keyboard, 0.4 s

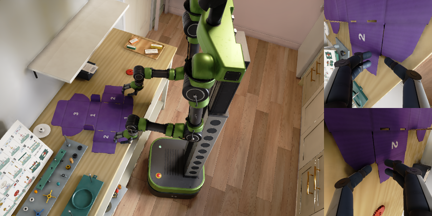R -110 1545 1249, -61 79 3, -79 -62 3, 28, tips 0 -23 146, 12 23 147, -12 23 147. L -127 1545 859, -62 79 2, 79 62 -3, 29, tips 0 23 146, 12 -23 146, -12 -23 146. Base. Camera 2434, 7 80 59, 100 -9 0

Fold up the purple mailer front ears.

R> r23 s2 k10 z2 L> r23 w2 i10 l1 z2
